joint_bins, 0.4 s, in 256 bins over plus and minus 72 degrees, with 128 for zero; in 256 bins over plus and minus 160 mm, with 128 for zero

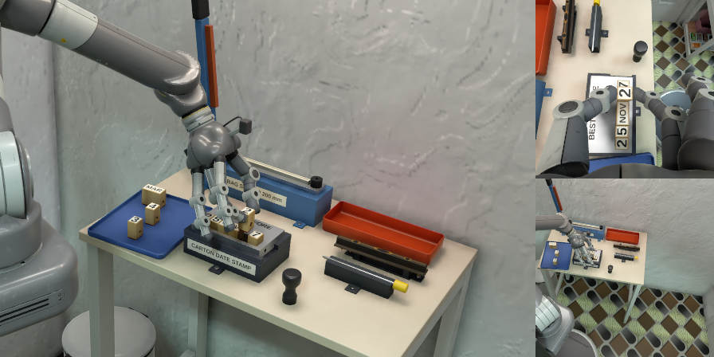R joints -74 64 -66 107 11 52 154, 582 67 132, 17 -60 -78, -95 -31 3, 21, tips 0 -23 175, 30 95 175, 0 21 178, -30 95 175. Torso joints 864. Base. Camera -291 -956 903, 59 66 -46, 76 -64 7

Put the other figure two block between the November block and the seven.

129 129 128 127 128 129 128 10 128 128 128 128 128 128 128 128 128 128 128 128 128 128 128 128
